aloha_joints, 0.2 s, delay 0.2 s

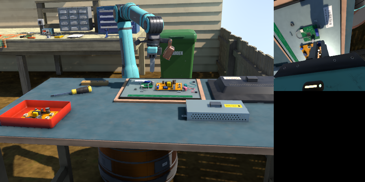R joints -26 -22 120 -2 83 -63, 393 149 949, 0 -5 -100, -100 2 0, 12. Base. Camera 1706 240 1296, -93 -12 -33, -12 99 -4
[-0.447, -0.384, 2.102, -0.042, 1.444, -1.101, 0.11, 0.000, 0.000, 0.000]

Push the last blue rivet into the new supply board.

[-0.691, -0.244, 2.010, -0.026, 1.400, -0.858, 0.00, 0.000, 0.000, 0.000]
